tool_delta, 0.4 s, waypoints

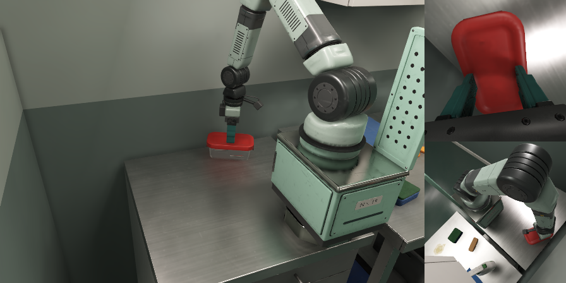R 88 585 1054, 0 100 0, -9 0 -100, 60. Camera 1541, 2 50 86, 100 -3 0

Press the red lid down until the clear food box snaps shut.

R499500510500500500500
